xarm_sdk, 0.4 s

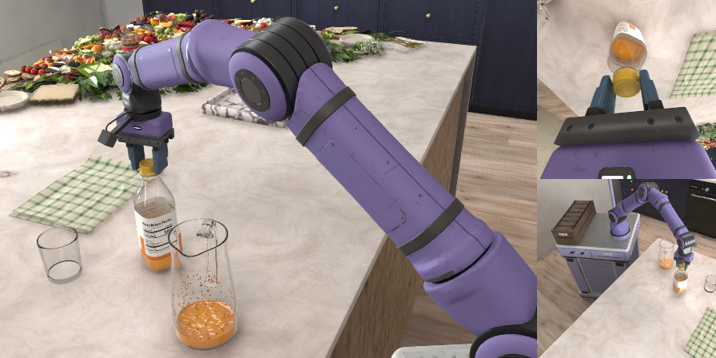R 771 -600 236, 1 -1 -100, 93 -37 1, 39. Camera 569 497 792, -2 -88 -48, -100 4 -2
arm.set_servo_cartesian([771.2, -599.8, 236.4, 179.6, 0.2, 68.3])
arm.set_gripper_position(352)

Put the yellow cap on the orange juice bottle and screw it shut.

arm.set_servo_cartesian([770.8, -599.4, 226.0, 179.7, 0.2, 61.3])
arm.set_gripper_position(265)
